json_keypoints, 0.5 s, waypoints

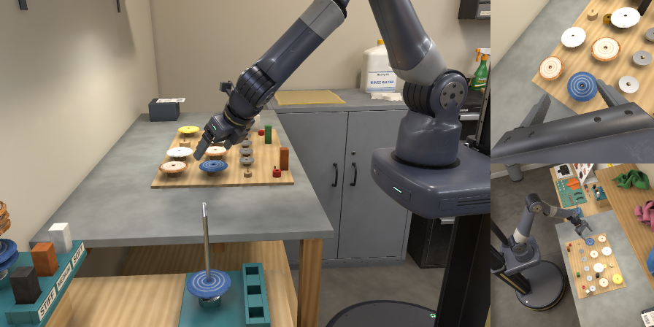R 597 -65 990, 40 -50 -77, -78 -63 0, 92. Base. Camera 653 862 1302, -14 -92 -36, -99 15 -2
{"arm": {"points": [548.5, -4.9, 1081.8, 640.4, -29.7, 989.8, 553.7, -100.1, 989.9]}, "base": [0.0, 0.0, 0.000]}

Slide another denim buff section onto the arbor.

{"arm": {"points": [551.4, -36.4, 1072.3, 642.9, -63.5, 980.6, 554.7, -132.0, 980.9]}}
